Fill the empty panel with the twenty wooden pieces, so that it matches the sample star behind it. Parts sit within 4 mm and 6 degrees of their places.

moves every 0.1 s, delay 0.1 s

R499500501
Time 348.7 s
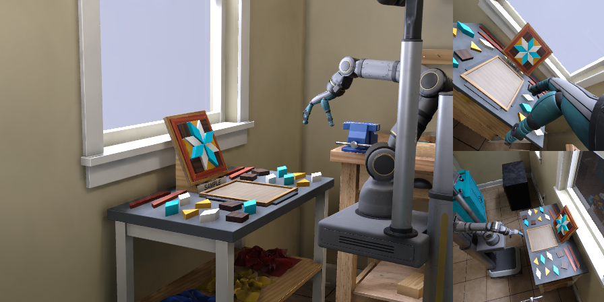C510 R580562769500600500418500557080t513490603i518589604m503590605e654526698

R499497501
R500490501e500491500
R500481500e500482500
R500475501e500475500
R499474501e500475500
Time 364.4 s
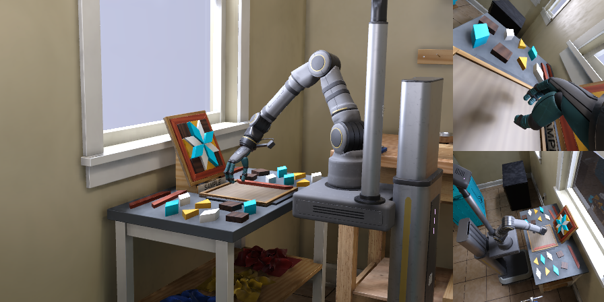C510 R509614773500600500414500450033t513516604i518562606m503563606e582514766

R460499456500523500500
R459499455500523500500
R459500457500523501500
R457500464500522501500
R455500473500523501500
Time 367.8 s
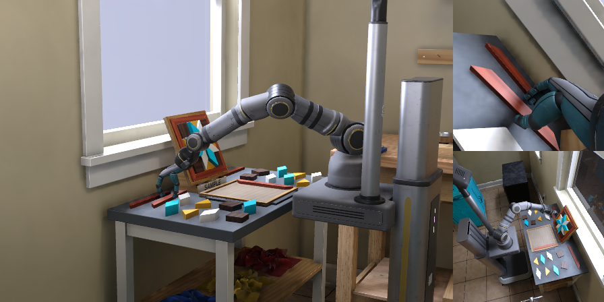C510 R454625758500600500408500539033t513516604i518562606m503563606e544541726

R500500500
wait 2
Rt500503500i500496500m500496500
Rt500506500i500494500m500494500
Ri500494500m500494500
Rt500504500i500494500m500494500
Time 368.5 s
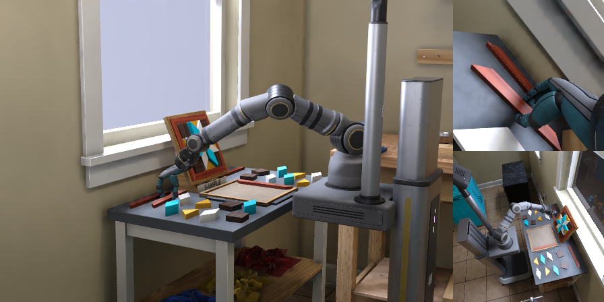C510 R453625758500600500408500539023t513521604i518557606m503557606e544541726

Rt500504500i500494500m500494500
Rt500499500i500499500m500494500
Rt500504499i500497499m500499499
Rt500505499
R501498501t500507499i500496499m500499499
R500486501
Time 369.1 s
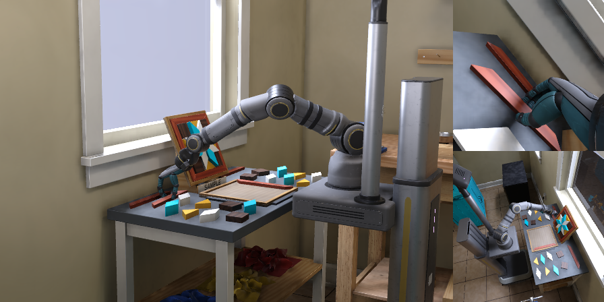C510 R454625758500600500408500539020t513521605i518554606m503554606e544541726

R499473498500499499500
R494467483500494499500
R490472467500488499500
R492483453500482500500
R500492449500479500500
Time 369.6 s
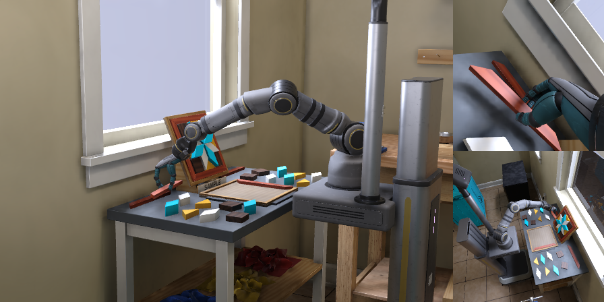C510 R451614747501600500404501527020t512521605i518554606m503554606e547537724

R520497454499479500500
R538499464499480500500
R553499483499481500500
R559500501500482500500
R558500521500485499500
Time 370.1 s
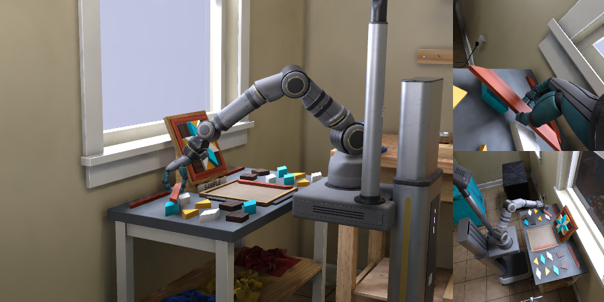C510 R467613734500600500400500495020t512521605i518554606m503554606e558521731

R553499534500487499500
R548499544499489499500
R544499549499489499500e529488544
R543500552499490499500e528492535
R542500552500490500500e526494526
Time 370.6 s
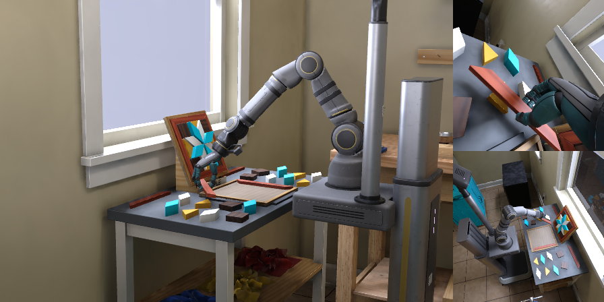C510 R491613755500600501403500475020t512521605i518554606m503554606e571513753

R544501550500489500500
R546500548499487499500
R550500544499484499500
R552501540499482499500t502506499m500497499
R550504534500481499500
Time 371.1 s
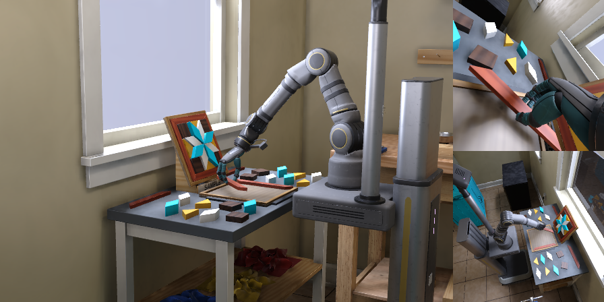C510 R510613773500600500410500455020t513521605i518554606m503554606e582511761

R544508528500483499500
R531514519500488499500
R517518511499493499500
R506514505
R502507502
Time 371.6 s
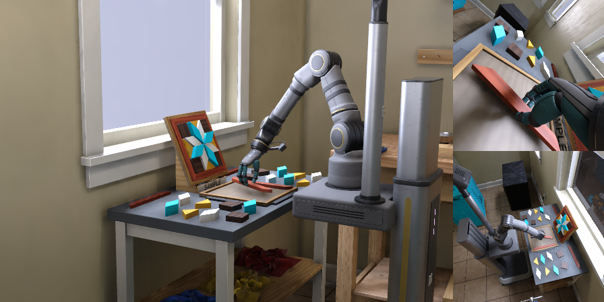C510 R523619781500600500420500440020t514521605i518554606m503554606e583514767

hold
hold
Rt499506499i499496499m500498499
hold
hold
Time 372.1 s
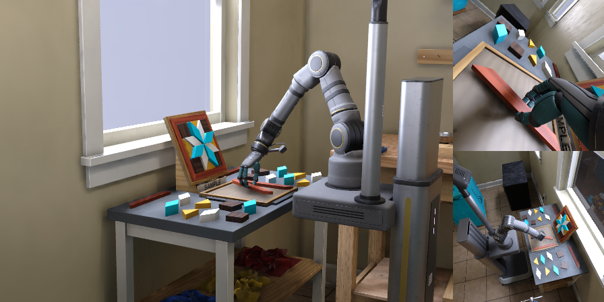C510 R523619781500600500420500440020t513521605i518554606m503554606e583514767

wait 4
R499500500
hold
hold
hold
R499502500
R499505499499499499500
R499508499
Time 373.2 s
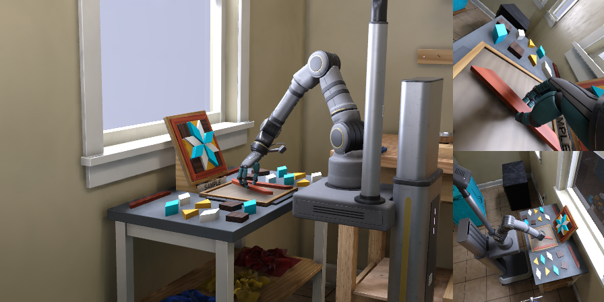C510 R523620781501600500420500440020t513521605i517554606m503554606e583514768

R499508500
R500506501
hold
hold
hold
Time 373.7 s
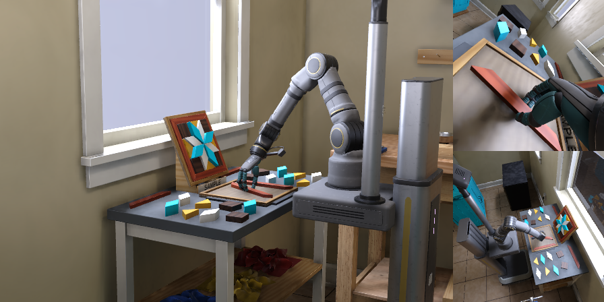C510 R523622781501600499420501440020t513521605i517554606m503554606e582516769

R500500500t500505499i500497500m500499500
R500501500t500502500i500499500
Rt500499500i500501500m500501500
Rt500499500
Rt500498500i500502500m500502500
R499498500t500497500i500503500m500503500
R498486499501500501500t500495500i500507500m500507500
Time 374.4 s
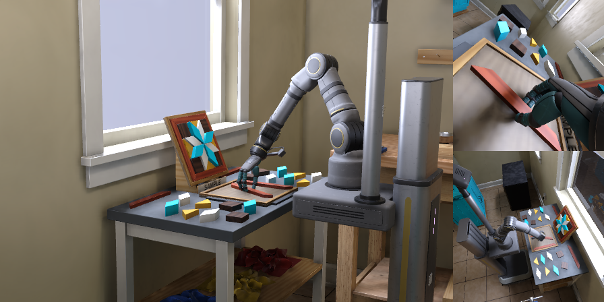C510 R523623781501600499420501440023t512519605i517556606m503556606e581516769

R494474496501502501500t500497500
R482474487501509501500i500504499
R468483478500516501500
R456492475500521500500
R449497477500522500500
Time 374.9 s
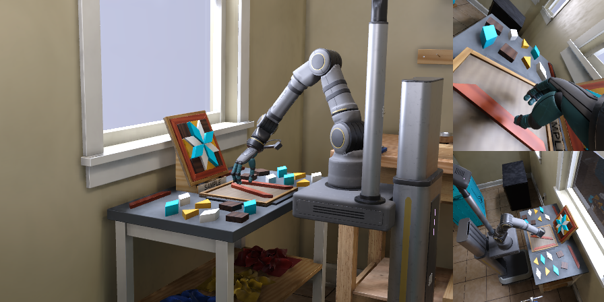C510 R515614775500600500413500450033t512516605i518562605m503562606e582512761

R445499481500523500500t500501499
R442500483500523501500
R440499484500522501500
R439500485500522501500
R438500486500522501500
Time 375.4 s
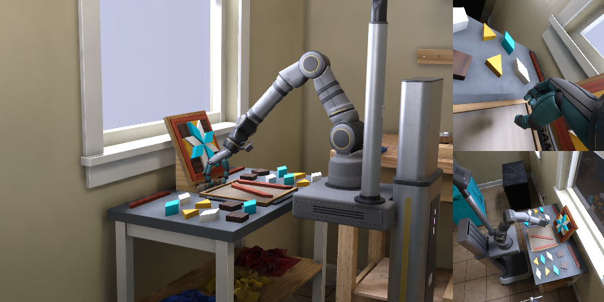C510 R489614767501600500401501484032t512517604i518562605m503562606e569516756

R437500487500523501500
R437499487501523501500
R437499487501523501500
R437498487502522501500
R438499487501522501500
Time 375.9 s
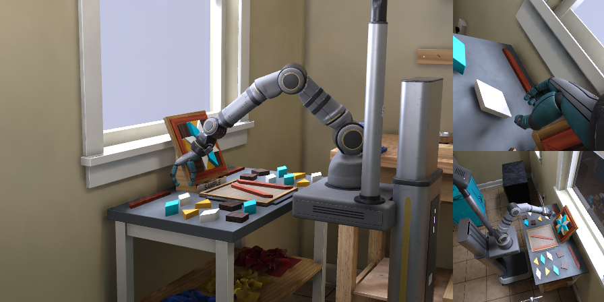C510 R458614760501600499403501523032t512517604i518562605m503562606e549530734

R442501487502520501500
R449505488501518501500
R465512491501512501500
R481518495501507501500
R493514499501503501500
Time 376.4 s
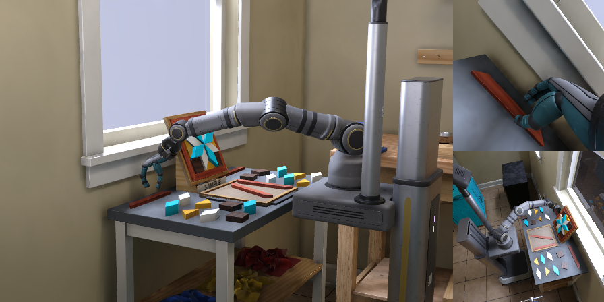C510 R438617755501600499411501546032t512517604i518562605m503562606e538556729

R498507500
hold
hold
hold
hold
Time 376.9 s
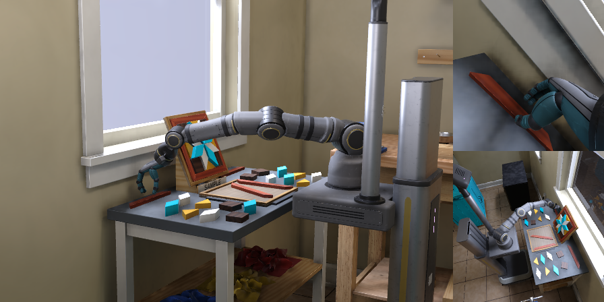C510 R437619754500600500412500547032t512517604i518562605m503562606e537558729

hold
hold
hold
R501498502
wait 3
R500505501
R501511501
R501515501
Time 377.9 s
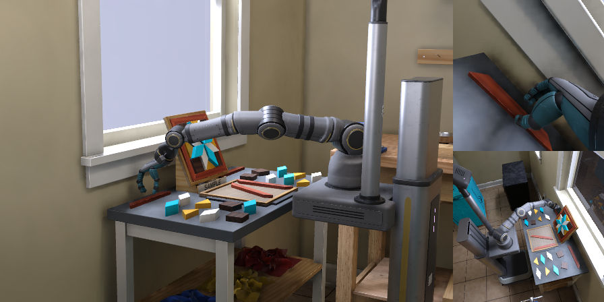C510 R437620755500600500412500547032t512517604i518562605m503562606e537559729

R501513501
R501508501
hold
hold
R500499501
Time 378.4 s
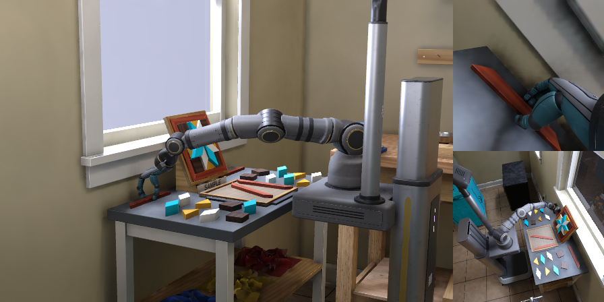C510 R437625755500600500412500547032t512517604i518562605m503562606e537560729

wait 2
Rt500502500i500498500m500496499
Rt500504500i500496500m500494499
hold
Rt500504500i500496500m500495500
Ri500496500m500496500
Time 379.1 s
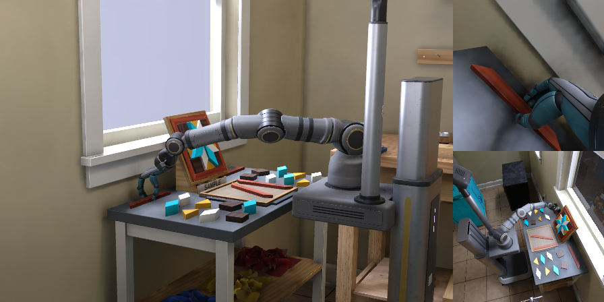C510 R437625755500600500412500547023t513521604i517558605m503556605e537560730

Rt500503500i500496500m500496500
Rt500498500i500496500m500501500
Ri500496500
Rt500502500i501500500m501499500
Rt501506499i500500499m501497499
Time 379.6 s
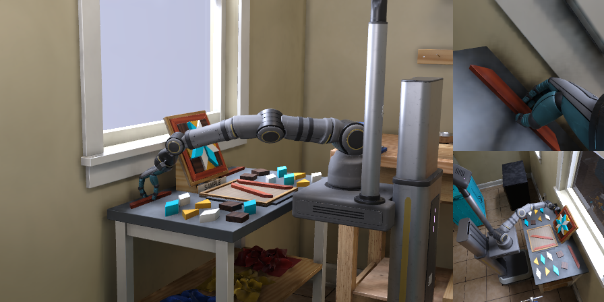C510 R437625755500600500412500547022t512519604i518554605m503555605e537560730

R501497501
R500485501i500499500
R501472499500502500500i500498500
R505467490500508500500t500503500
R510473479500515500500
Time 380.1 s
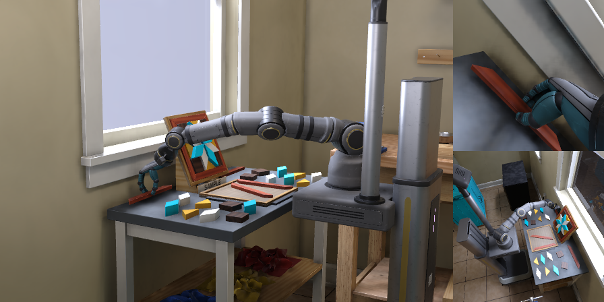C510 R438617754500600500413500550020t513521604i518555605m504554605e538556728

R514483471500520500500
R516492469500522500500
R520498471500523500500t500505499
R524500474500523500500e511504467
R529499477500523500500
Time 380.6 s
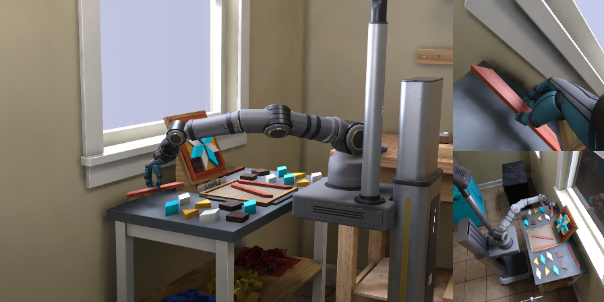C510 R447613740500600500438500578020t513522605i518555605m504554605e543555713

R533499480500523500500
R537500487500523500500
R540500495500523499500
R542500504500523499500
R543500510500523499500
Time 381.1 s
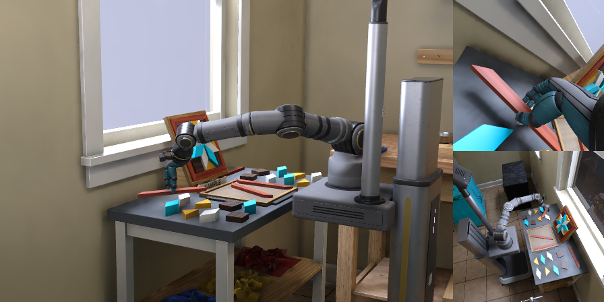C510 R464613736499600500470500595020t513522604i518555605m504554605e551552700

R545500516500523499500
R545500520500523499500
R546500523500523499500e513495488
R546500525500523499500e512497489
R546500526500523499500
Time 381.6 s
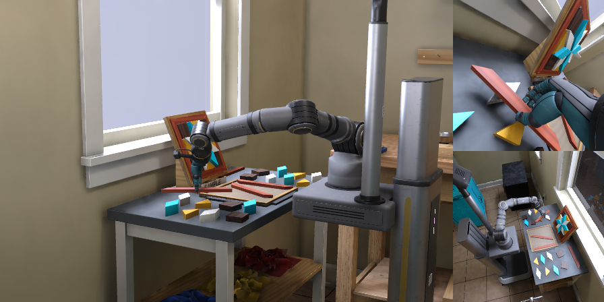C510 R483613744499600500502500600020t513522604i518555605m504554605e558549693

R546500526500523499500
R546500526500523499500
R545501526500523499500
R543503525500522499500
R538507522500519499500
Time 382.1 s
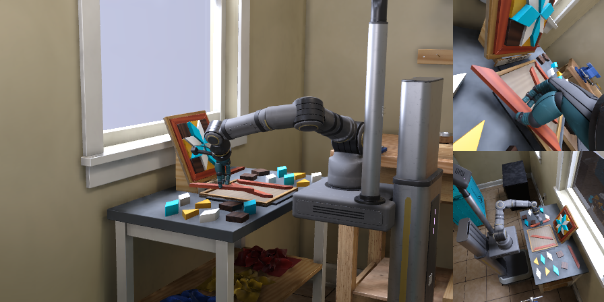C510 R505614757499600500541500591020t513522604i518555605m504554605e562546691

R527514516500513499500
R515518510500507499500
R506514504500503500500
R502507502
hold
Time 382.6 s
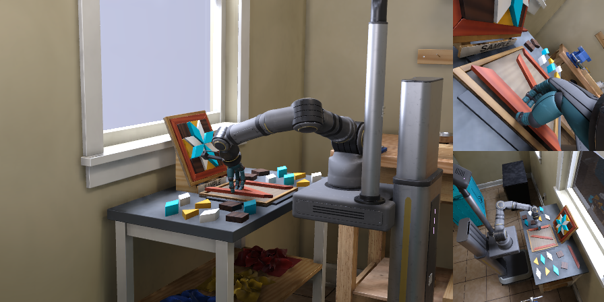C510 R511619760500600500549500587020t513522604i518555605m504554605e561547692

hold
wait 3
Rt499504499m500498500
hold
hold
R501499502498498502500
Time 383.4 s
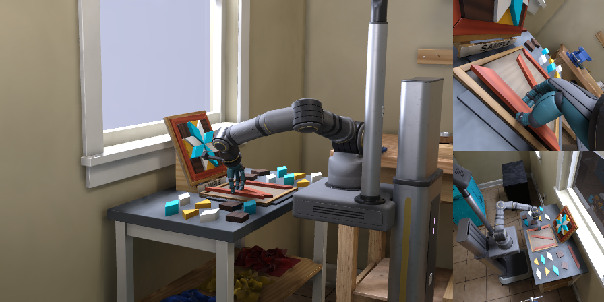C510 R511619760500600500549500587020t513522604i518555605m504555605e561548692

R502500502497497504500
R502501502
R502504502498499503500
R501506502495500504500
R501507503491500505500
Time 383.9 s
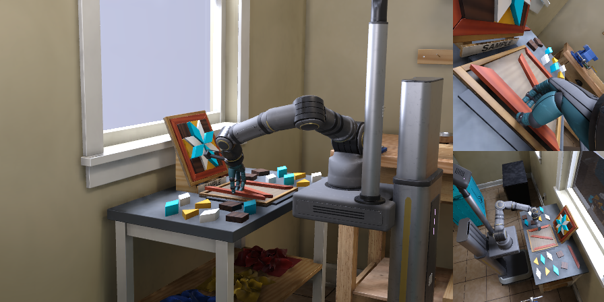C510 R511620760495600497547505588020t512522604i518555605m504555606e562545692

R500505500492500504500
R498503497495500502500
hold
hold
hold
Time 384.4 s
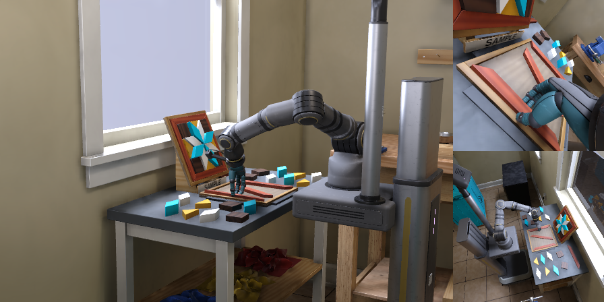C510 R511622759491599488546515587020t512522604i518555605m504555606e561542694

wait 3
R500500500
hold
hold
R499501501t500502500i500499500m500499500
Rt500499500i500499500m500499500
Ri500501500m500501500
Rt500498500i500502500m500502500
R501500500t500497500i500503500m500503500
